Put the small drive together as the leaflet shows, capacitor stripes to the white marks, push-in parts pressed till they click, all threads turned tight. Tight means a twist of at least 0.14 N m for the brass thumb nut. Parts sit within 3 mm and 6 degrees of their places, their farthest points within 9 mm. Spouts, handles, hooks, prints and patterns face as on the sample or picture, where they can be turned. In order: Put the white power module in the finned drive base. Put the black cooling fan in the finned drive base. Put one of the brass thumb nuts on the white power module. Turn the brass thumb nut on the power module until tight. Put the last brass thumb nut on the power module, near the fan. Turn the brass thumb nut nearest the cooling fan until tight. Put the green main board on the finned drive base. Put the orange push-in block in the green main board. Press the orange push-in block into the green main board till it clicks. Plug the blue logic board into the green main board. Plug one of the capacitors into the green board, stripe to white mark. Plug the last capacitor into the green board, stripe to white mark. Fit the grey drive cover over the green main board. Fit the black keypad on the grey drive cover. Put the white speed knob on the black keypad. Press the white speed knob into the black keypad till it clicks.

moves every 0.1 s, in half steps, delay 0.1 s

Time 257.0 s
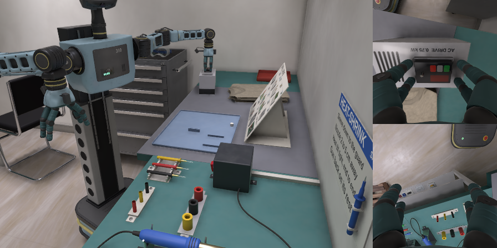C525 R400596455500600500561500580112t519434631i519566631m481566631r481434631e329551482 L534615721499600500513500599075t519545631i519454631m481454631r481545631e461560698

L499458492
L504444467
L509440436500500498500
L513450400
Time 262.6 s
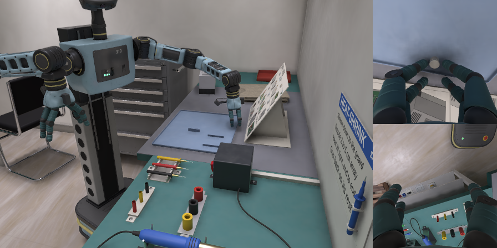C525 R400596455500600500561500580112t519434631i519566631m481566631r481434631e329552482 L556645565514599499507500600022t519519631i519481631m481481631r481520631e505580628

L498498502t500495500i500506500m500505500r500495500
Lt500495500i500506500m500505500r500495500
Lt500499500i500501500m500505500r500495500
Lm500505500r500495500
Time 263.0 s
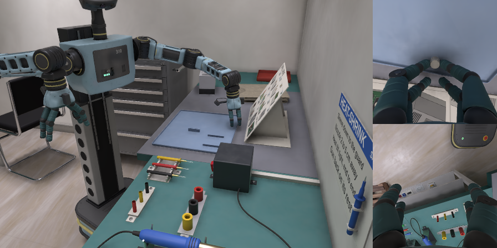C525 R400596455500600500561500580112t519434631i519566631m481566631r481434631e329552482 L556645565514599499508500600014t519515632i519485632m481486631r481514631e505580628

Lm500505500r500495500
Lm500505500r500495500
Lm500505500r500495500
Lm500505500r500495500
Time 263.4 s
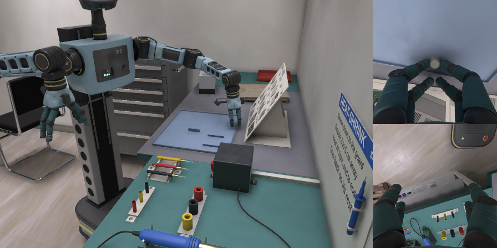C525 R400596455500600500561500580112t519434631i519566631m481566631r481434631e329552482 L556645565514599499507500600015t519515631i519484632m481492631r481508631e505580628

Lt500488495i500520492m500516492r500484492
Lt500476488i500535479m500530478r500470478
Lt500469481i500544466m500539465r500461465
Lt500471482
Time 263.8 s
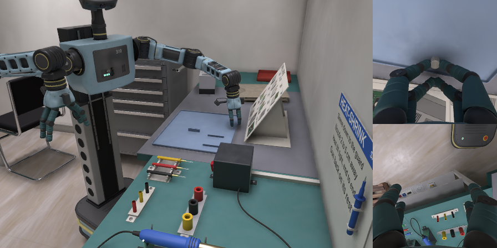C525 R400596455500600500561500580112t519434631i519566631m481566631r481434631e329552482 L556645565514599499507500600010t519513630i519487631m481495630r481505630e505580628

Lt500471482
Lt500472483
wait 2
L499482506
L496466515
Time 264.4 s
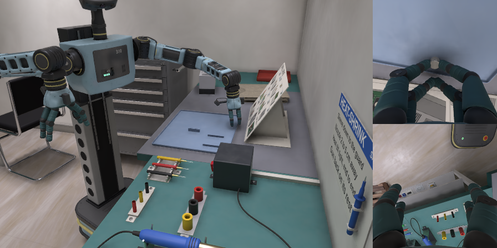C525 R400596455500600500561500580112t519434631i519566631m481566631r481434631e329552482 L556645565514599499507500600009t519512630i519487631m481496630r481505630e505580628

L493448544e506474548
L489442575e504466581
L484440608e496470608
L482442629e487470622
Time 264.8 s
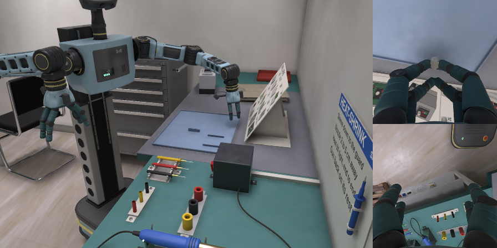C525 R400596454500600500561500580112t519434631i519566631m481566631r481434631e329552482 L555637572514599499508500600009t519512630i519487631m481496630r481505630e506576635

L480444641
L480448645500502500500
L479450648
L479454650502502502500
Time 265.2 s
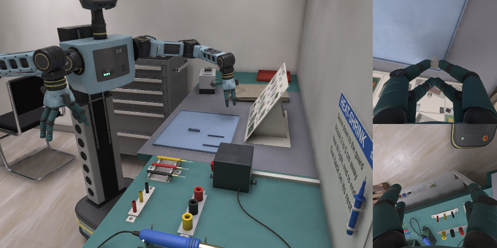C525 R400596455500600500561500580112t519434631i519566631m481566631r481434631e329552482 L552628596515599498508501600009t519512630i519487631m481496630r481505630e501570660

L477454650
L477458650
L477458650500502502500
L479460650
